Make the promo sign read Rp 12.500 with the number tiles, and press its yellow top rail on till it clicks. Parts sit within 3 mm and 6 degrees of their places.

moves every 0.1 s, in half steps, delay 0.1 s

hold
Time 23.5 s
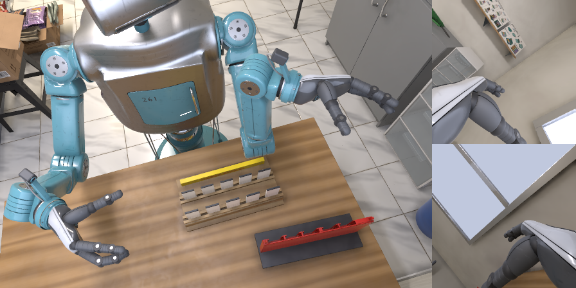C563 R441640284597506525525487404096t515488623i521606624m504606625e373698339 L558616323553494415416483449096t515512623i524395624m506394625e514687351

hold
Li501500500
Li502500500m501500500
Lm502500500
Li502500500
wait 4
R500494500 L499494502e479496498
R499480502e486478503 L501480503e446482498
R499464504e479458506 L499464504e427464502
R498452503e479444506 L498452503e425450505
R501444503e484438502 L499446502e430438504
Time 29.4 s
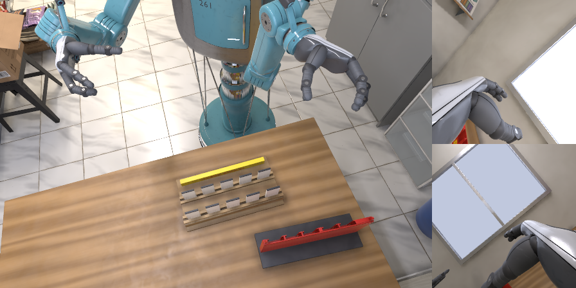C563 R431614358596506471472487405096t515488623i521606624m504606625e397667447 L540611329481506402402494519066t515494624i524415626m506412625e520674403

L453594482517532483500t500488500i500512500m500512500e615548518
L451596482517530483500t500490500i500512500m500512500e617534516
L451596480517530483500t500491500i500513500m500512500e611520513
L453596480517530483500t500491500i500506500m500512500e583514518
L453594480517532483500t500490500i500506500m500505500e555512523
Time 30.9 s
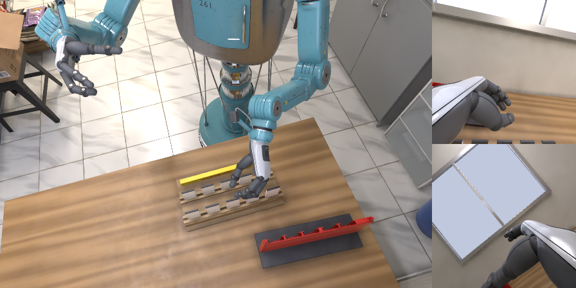C563 R431614358596506471472487405096t515488623i521606624m504606625e397667447 L497686314435564458451507587016t515469624i524438625m507438625e561686408

L441532475515528485500
L443524475513526485500
L453516480511522488500
L467508486506514492500
L482502493504508496500
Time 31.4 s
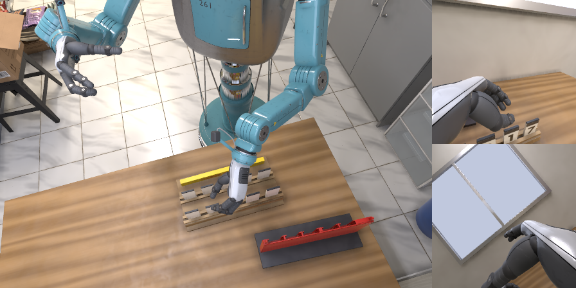C563 R431614358596506471472487405096t515488623i521606624m504606625e397667447 L483694309437575481472501596017t515469624i524437625m506437625e555678396

hold
hold
hold
hold
L500514504
L500530508498500498500
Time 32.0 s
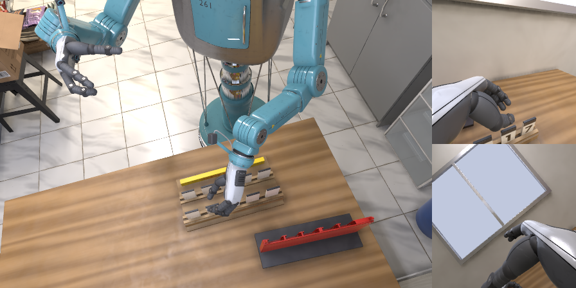C563 R431614358596506471472487405096t515488623i521606624m504606625e397667447 L482694309437576484474500597017t515469624i524437625m506437625e553676394

L497544512
L498548510
L498546506
L500538502t500498500i500502500m500503500
L500530502t500496500i500504500m500505500
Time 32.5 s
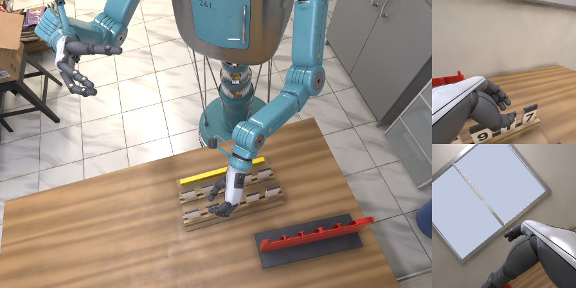C563 R431614358596506471472487405096t515488623i521606624m504606625e397667447 L481706311438577483474501597017t515469624i524437625m506437625e553679398

L500520500i500504500m500505500
L500512500t500496500i500504500m500505500
L500506500t500497500i500505500m500505500
Lt500497500m500505499
Lt500497501i500505500m500506500
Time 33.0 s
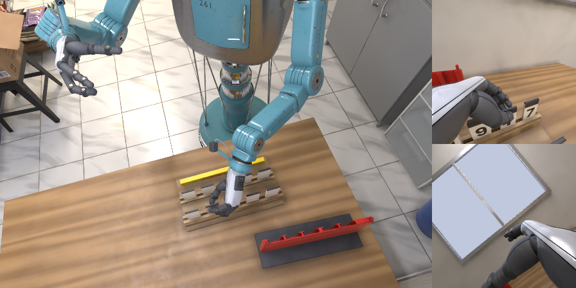C563 R431614358596506471472487405096t515488623i521606624m504606625e397667447 L481710311438577483474501597005t515464624i524444625m506445626e552680399

Lt500501500i500505500m500500499
Lt501498499i500501499m500501499
L500498500t501493497i499501499m500503498
L500482500t501487496i499502498m500505498
L500460498i499504498
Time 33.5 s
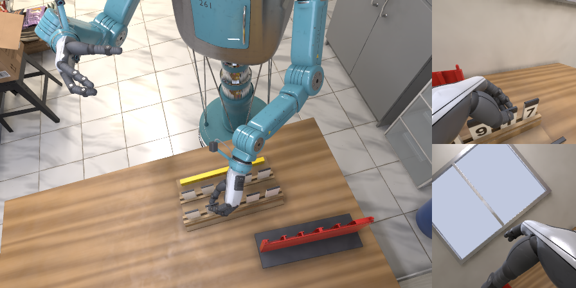C563 R431614358596506471472487405096t515488623i521606624m504606625e397667447 L481709311438577483474500597003t515464624i524446625m506446625e552680399

L504432498m499506497e511486483
L510414498i499505498e517480477
L530410495e527478475
L557416489e541478478
L581436486e559480487
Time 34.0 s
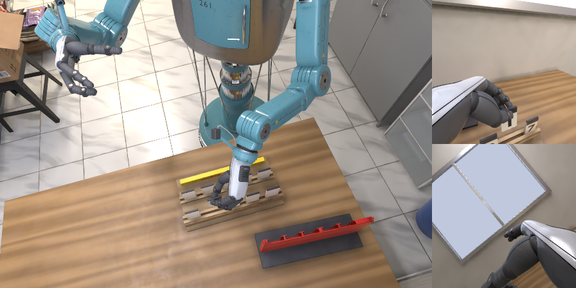C563 R431614358596506471472487405096t515488623i521606624m504606625e397667447 L486690310438577483474501597002t515463624i524446625m506446625e556677395

L597454483e570480495
L605466483498502500500e574480502
L605470481e574480504
L605472481
L605470481
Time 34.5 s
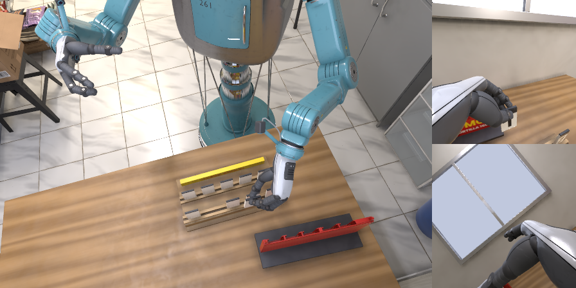C563 R431614358596506471472487405096t515488623i521606624m504606625e397667447 L512678306438577482475502597002t515463624i524446625m506446625e574671393

L605470481500502500500
L607476483
L609482481
L609490481
L609496481
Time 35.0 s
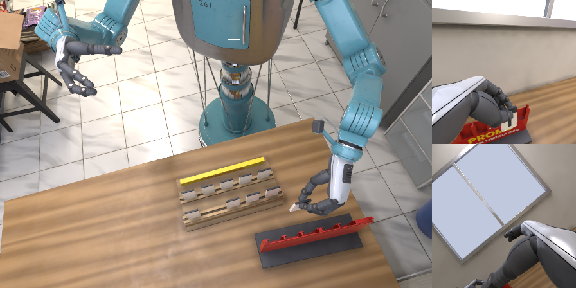C563 R431614358596506471472487405096t515488623i521606624m504606625e397667447 L541672301438576483476502597002t515463624i524446625m506446625e590664396

L605502481
L593506484
L577510488
L559512489498500498500
L542510492
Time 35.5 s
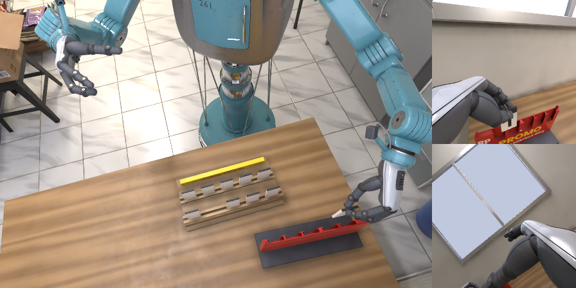C563 R431614358596506471472487405096t515488623i521606624m504606625e397667447 L566673297438576483476502597002t515463624i524446625m506446625e598658398

L524506495
L508502498
hold
hold
hold
L498514492498502496500
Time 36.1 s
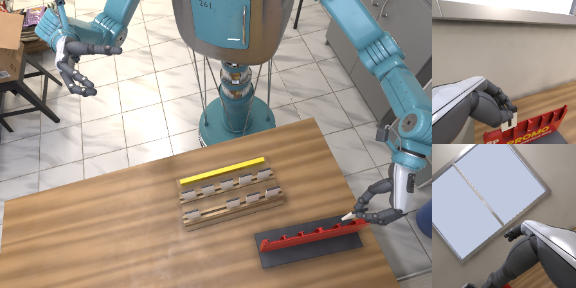C563 R431614358596506471472487405096t515488623i521606624m504606625e397667447 L570674296438577483476503597002t515463624i524446625m506446625e599657398

L499526484496506494500
L499528486498506494500
L500526492
L500524498
L500522500
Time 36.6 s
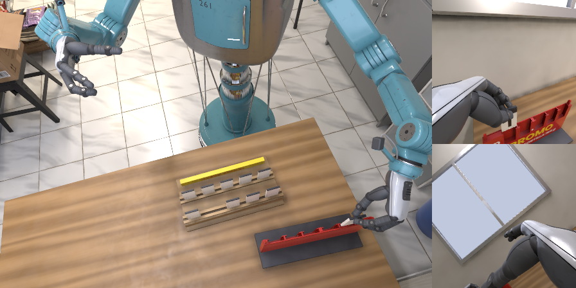C563 R431614358596506471472487405096t515488623i521606624m504606625e397667447 L570680294441579484479505598002t515463624i524446625m506446625e596658396

L500516500
hold
L500500500
hold
L500502500
L500516500
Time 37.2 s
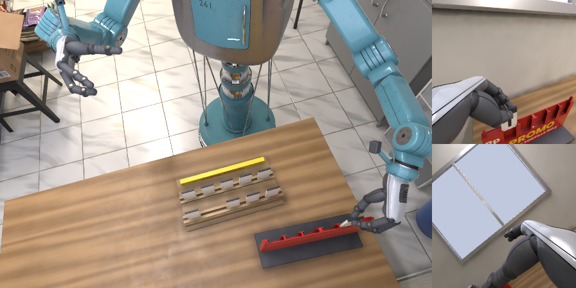C563 R431614358596506471472487405096t515488623i521606624m504606625e397667447 L570683294441579484479505598002t515463624i524446625m506446625e596659397

L500534500
L500540500
L500538500t500492498i499504499m500504498
L500526500t500497499i500501499m500502499
L500512500t500501500i500499500m500499500
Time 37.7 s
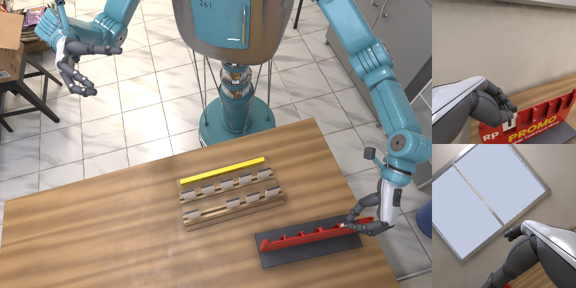C563 R431614358596506471472487405096t515488623i521606624m504606625e397667447 L570691294441579484479505598002t515463624i524446625m506446625e594662397

Lt500501500m500499500
Lt500502500i500498500m500498500
Lt500502500i500497500m500497500
Lt500504500i500496500m500496500
Lt500503500i500496500m500495500
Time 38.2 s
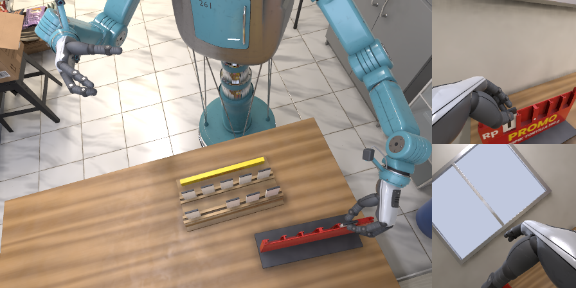C563 R431614358596506471472487405096t515488623i521606624m504606625e397667447 L570692293441579484479505598008t515465624i524443625m506443625e593662397

L500494500i500497500m500496500
L500476500t500502500i500497500m500496500
L496454502
L478436507
L453434514500500502500
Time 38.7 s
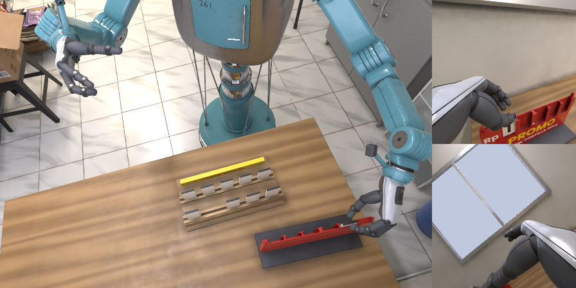C563 R431614358596506471472487405096t515488623i521606624m504606625e397667447 L569685294441579483479505598016t515469624i524438625m506437625e595661397

L425460522502498502500
L402490529502498502500
L392506531502498504500i500499500
L392512531502498504500
L392516533
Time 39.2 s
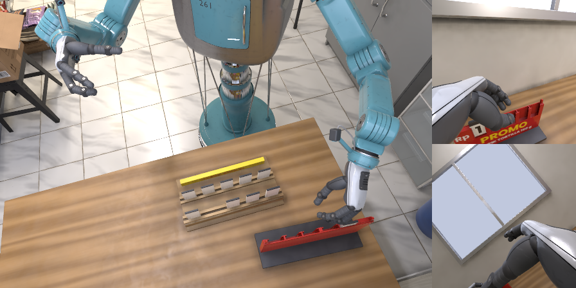C563 R431614358596506471472487405096t515488623i521606624m504606625e397667447 L546679300440578483477503597017t515469624i524438625m506437625e593664398

L392520533502500502500
L394522531
L394524529500498502500e448530499
L394526529
L394528531
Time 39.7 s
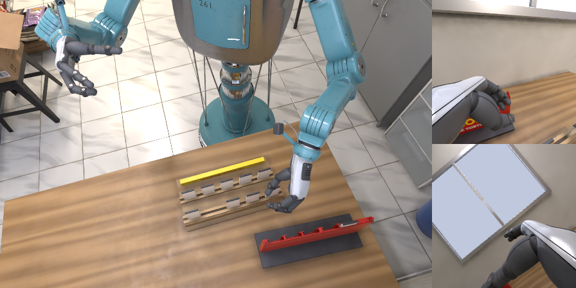C563 R431614358596506471472487405096t515488623i521606624m504606625e397667447 L517685308439577483476502597017t515469624i524437625m506437625e581673399

L394528531502500500500
L394526531502498502500
L396526531
L398528531
L402528529502500500500e432510507
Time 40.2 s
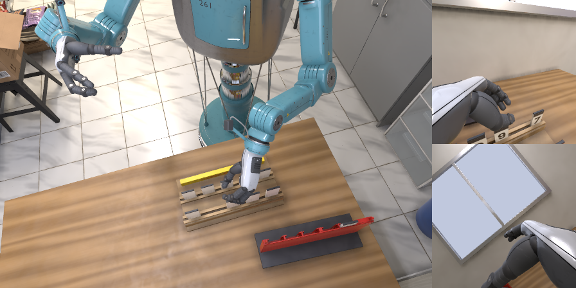C563 R431614358596506471472487405096t515488623i521606624m504606625e397667447 L489692317438577483475501597017t515469624i524437625m506437625e562680400

L407528528e436506507
L413528526e448500499
L419528524e467490488
L437522517e481484483
L459514512e489486485
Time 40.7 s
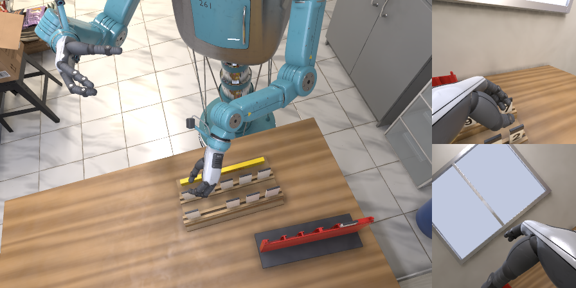C563 R431614358596506471472487405096t515488623i521606624m504606625e397667447 L466699323438577483475500597017t515469624i524437625m506437625e547681400

L480508507e494494494
Le500498498
hold
hold
hold
L500514500
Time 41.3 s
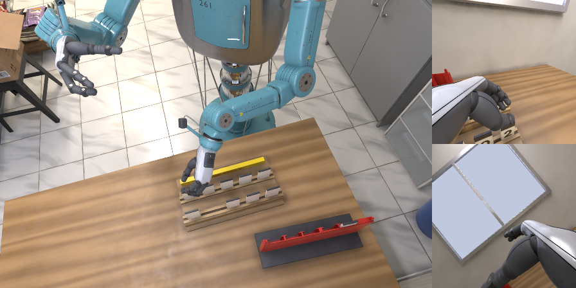C563 R431614358596506471472487405096t515488623i521606624m504606625e397667447 L462701325438577483475500597017t515469624i524437625m506437625e545679397

L500530498
L498542498500498502500
L498546500
L500546500
L500540500t500498500i500501500m500503500
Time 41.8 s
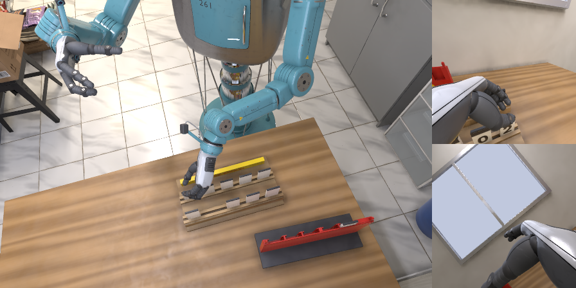C563 R431614358596506471472487405096t515488623i521606624m504606625e397667447 L461709324438576483474500597017t515469624i524437625m506437625e544680400

L500528500t500496500i500504500m500505500
L500520500m500505500
L500512500t500496500i500504500m500505499
L500508500t500496500i500504500m500505500
Lt500496500i500504500m500505500
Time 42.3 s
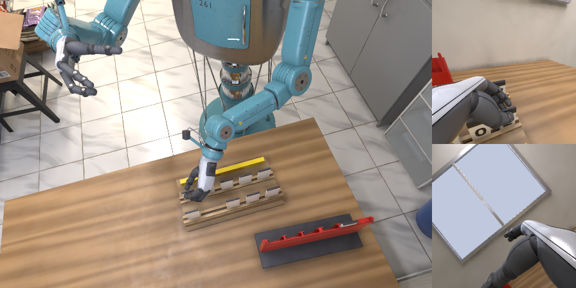C563 R431614358596506471472487405096t515488623i521606624m504606625e397667447 L461716324438576483474500597009t515466624i524441625m506442625e543682401

Lt500496500i500504500m500504500
Lt500501500i500504500m500500499
Li500504500m500499499
L500498500t500497499i499500500m500502499
L500482500t501491498i499501499m500504499
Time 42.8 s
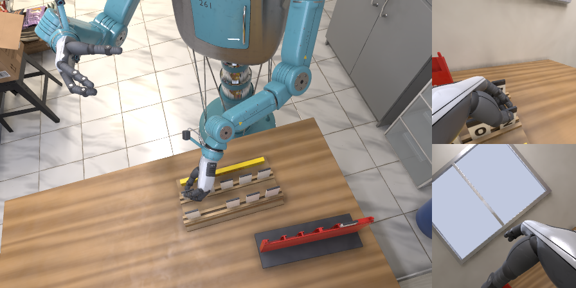C563 R431614358596506471472487405096t515488623i521606624m504606625e397667447 L461716324438576483474500597005t515465625i524446625m506445625e543682402

L500462500t501487496i499502498m500506498
L500438500t501486496i499505498m500507497e509488482
L502420498t501488496e511480473
L508406496m499507497e516474465
L520404493e520474465
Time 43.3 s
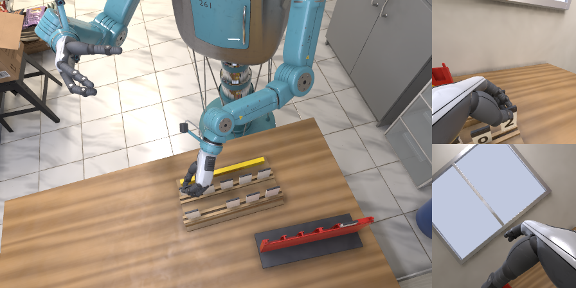C563 R431614358596506471472487405096t515488623i521606624m504606625e397667447 L462704324438576483474500596001t515462624i524445625m507446625e545679398

L545416484e535476472
L569434477
L587454472500502498500
L596470469
L598478467498502500500
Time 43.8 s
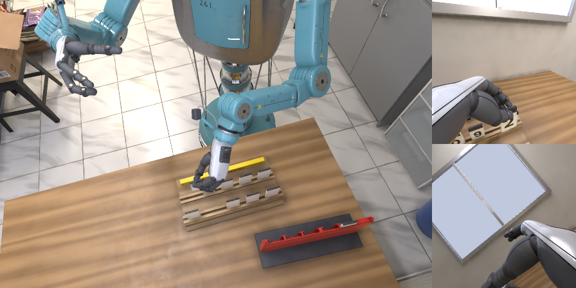C563 R431614358596506471472486405096t515488623i521606624m504606625e397667447 L476684320438576483474501597001t515462624i524445625m506446625e556674392

L598480469e578480498
L598480469
L600480467
L598480467500502500500
L598480469
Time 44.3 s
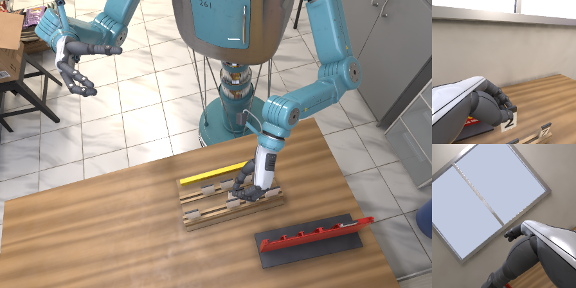C563 R431614358596506471472487405096t515488623i521606624m504606625e397667447 L502678311438576483475502597001t515462624i524445625m506446625e575669392

L600478469
L600478469498500498500
L600482467
L598484467
L600490469
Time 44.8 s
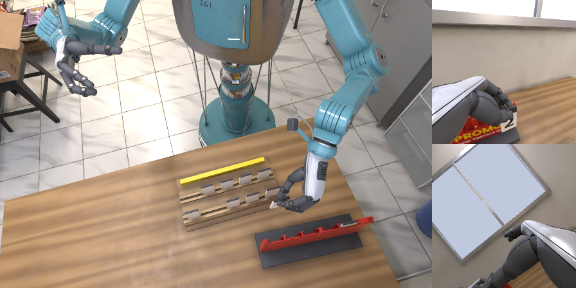C563 R431614358596506471472487405096t515488623i521606624m504606625e397667447 L529673303438577483476503597001t515462624i524445625m506446625e590661394

L598496469
L590504470e526474505
L575508476
L557512483
L541512488
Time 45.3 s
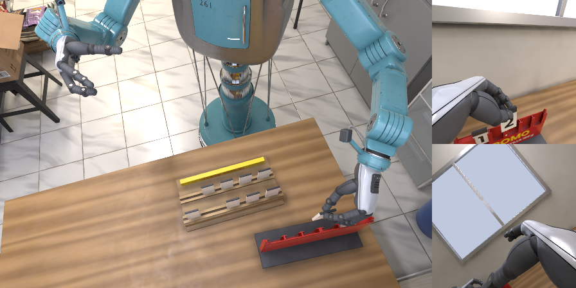C563 R431614358596506471472486405096t515488623i521606624m504606625e397666447 L553673295438577483476502597001t515462624i524445625m506446625e598654395

L520508493
L506502496
Lt500489496m499507496
hold
hold
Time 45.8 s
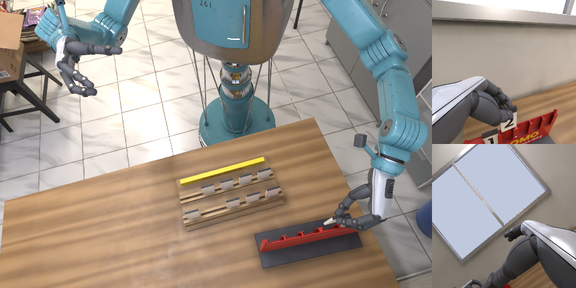C563 R431614358596506471472487405096t515488623i521606624m504606625e397666447 L558674293438577483476503597001t515462624i524445625m506446625e598653395

L500514494496506496500
L501526488494510494500
L501528488494508496500
L500526492496504496500
L500526498
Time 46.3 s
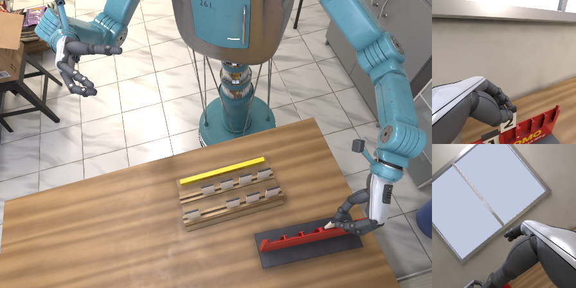C563 R431614358596506471472487405096t515488623i521606624m504606625e397666447 L559678291440578483481506598001t515462624i524445625m506447625e596655394

L500522500
L500514500
L500506500
hold
hold
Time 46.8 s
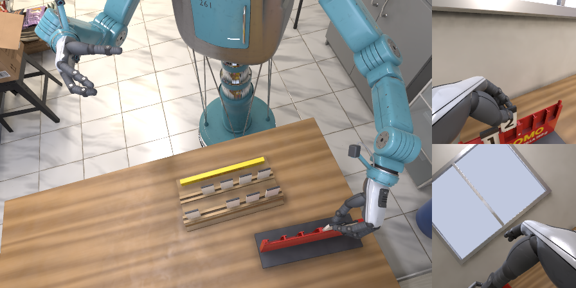C563 R431614358596506471472487405096t515488623i521606624m504606625e397666447 L559683291441579483482507598001t515462624i524445625m506446625e595656394

L500518500
L500534500
L500542500
L500538500t500492498i499504499m500505498
L500524500t500497499i500501499m500502499
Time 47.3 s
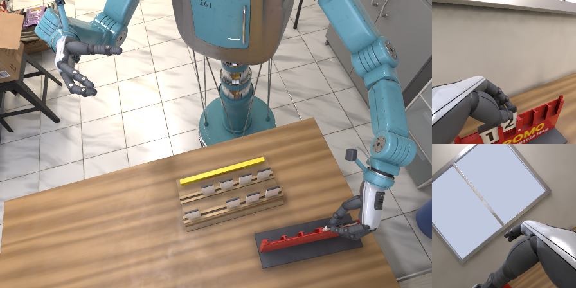C563 R431614358596506471472487405096t515488623i521606624m504606625e397666447 L559689291441579483482507598001t515462624i524445625m506446625e594658395

L500510500t500501500i500499500m500499500
Lt500501500i500498500m500499500
Lt500502500i500498500m500498500
Lt500502500i500497500m500498500
Lt500504500i500495500m500494500
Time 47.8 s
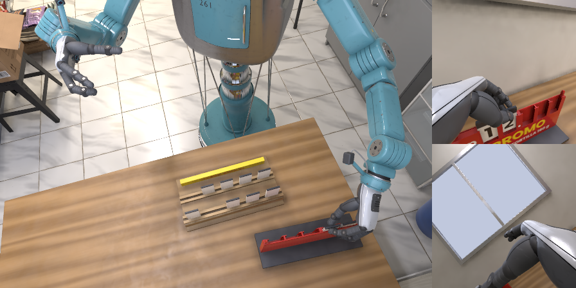C563 R431614358596506471472487405096t515488623i521606624m504606625e397666447 L558692291441579483482507598005t515464625i524443625m506445625e593659395

hold
L500494500
L500476500t501502500i500498500m500497500
L498456506
L485442521
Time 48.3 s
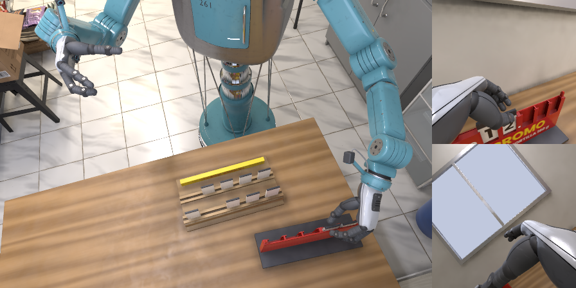C563 R431614358596506471472487405096t515488623i521606624m504606625e397666447 L558690291441579483482507598015t515468625i524438625m506439625e594659395

L470450541502498502500
L453488562504496500500
L442524577506496500500m501500500
L438538581506496502500
L438538581506496502500
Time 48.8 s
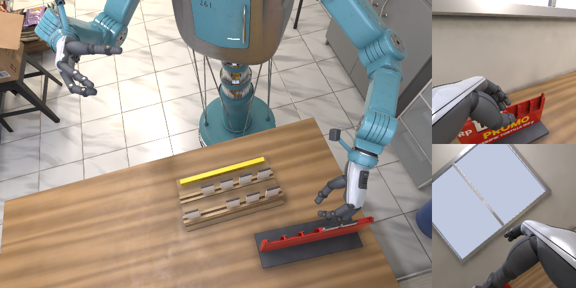C563 R431614358596506471472487405096t515488623i521606624m504606625e397666447 L549684304441579483479505598017t515469624i524438625m506437625e601659402

L438540583506496500500
L440540581504496500500
L442538577504496500500e492536536
L444534573
L449532570
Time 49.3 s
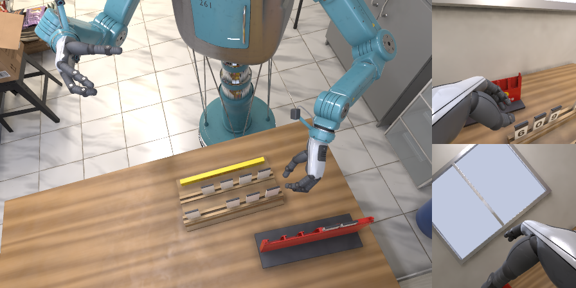C563 R431614358596506471472487405096t515488623i521606624m504606625e397667447 L533694325442580484474501597017t515469624i524438625m507437625e601668413

L453528562
L464522548
L474516533
hold
L498502504
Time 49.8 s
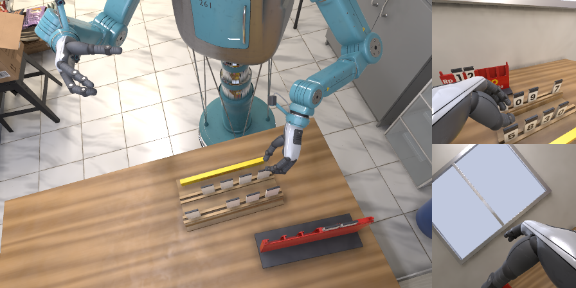C563 R431614358596506471472487405096t515488623i521606624m504606625e397667447 L522701340442580484474501597017t515469624i524438625m507437625e597676421

L500500500
hold
hold
L500514500
L500530500
L498544502502498500500
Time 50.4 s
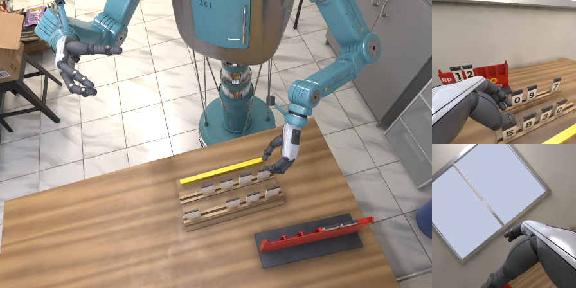C563 R431614358596506471472487405096t515488623i521606624m504606625e397667447 L522703340442580484475501597017t515469624i524438625m507437625e597677421

L498548502
L498546500
L500540500t500497500i500502500m500503500
L500530500t500495500i500504500m500505500
L500520500t500495500i500504500
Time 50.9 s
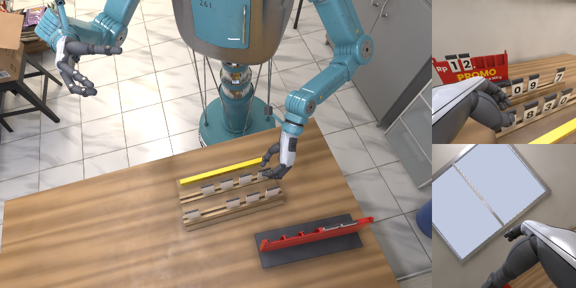C563 R431614358596506471472487405096t515488623i521606624m504606625e397667447 L521714340442580484474500596015t515468625i524438625m507439625e594680425

L502512500t500495500i500505500m500505500
Lt500495500i500505500m500505500
L500502500t500495500i500505500m500505500
Lt499500500i500505500m500501500e504496494
Lt500496499i499501500m499502499
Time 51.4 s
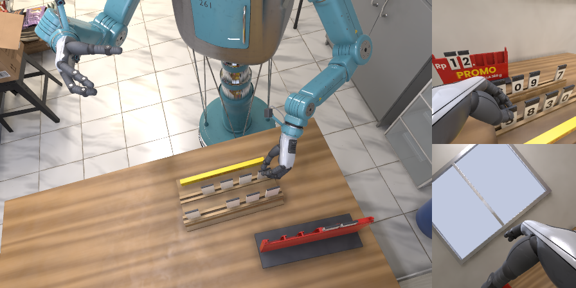C563 R431614358596506471472487405096t515488623i521606624m504606625e397667447 L521716340442580484474500596003t516463625i524445626m507445626e593681426

Lt500491497i499502499m499504498
L500498500t501486495i499503498m499506497
L500482500i499505497
L500462500t501487496i499506498m500507497
L500438500t501488496
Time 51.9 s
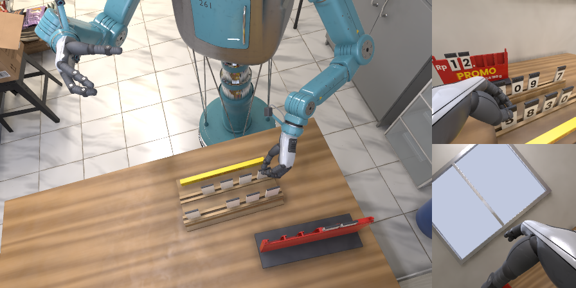C563 R431614358596506471472487405096t515488623i521606624m504606625e397667447 L521714340442580484474500596001t515461624i524445625m506445626e594680425

L500418498
L502404492m499507497
L509402482
L518410461500502500500e516458449
L529422441
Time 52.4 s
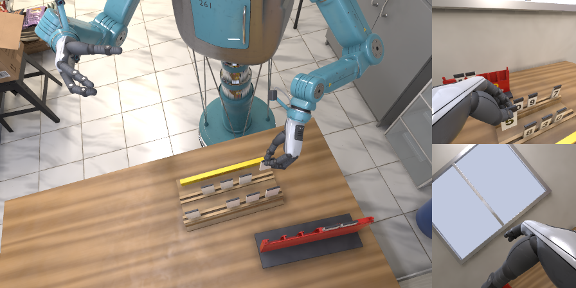C563 R431614358596506471472487405096t515488623i521606624m504606625e397667447 L523691338442580484474500596001t515461624i524445626m507445626e597675417

L538438424498502500500
L542452416
L542460412498502500500
L542462410498502500500
L544468410
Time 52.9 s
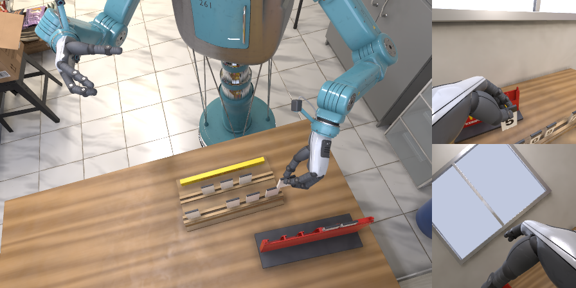C563 R431614358596506471472487405096t515488623i521606624m504606625e397667447 L533677317441580485476501597001t515461624i524445626m507445626e599664404

L546474410498500500500
L542490414
L538504424
L527514443
L518516461
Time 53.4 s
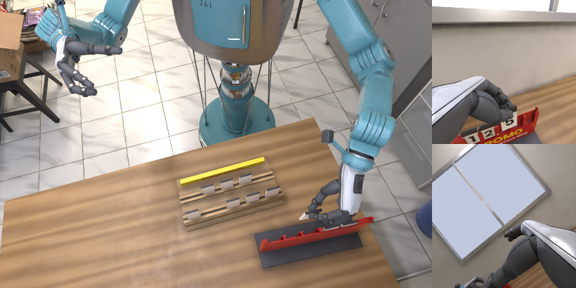C563 R431614358596506471472487405096t515488623i521606624m504606625e397667447 L544673294441580485477501597001t515461624i524445626m507445626e592657392

L509510480498500498500
hold
L500502500
hold
hold
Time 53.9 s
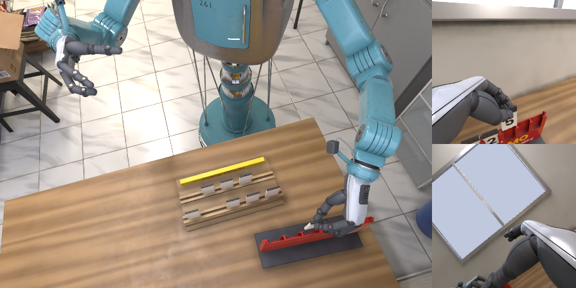C563 R431614358596506471472487405096t515488623i521606624m504606625e397667447 L546675291442580484477502597001t515461624i524445626m507445626e589656390

hold
L500514494496502500500
L502526490494504498500
L502530492
L500526496498502498500
L498522498
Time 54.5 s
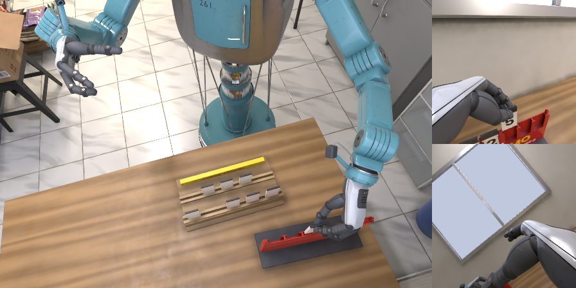C563 R431614358596506471472487405096t515488623i521606624m504606625e397667447 L546679289442580483478505598001t515461624i524445626m507445626e588658390

L500520500
L500512500i498507497
L500504500
hold
hold
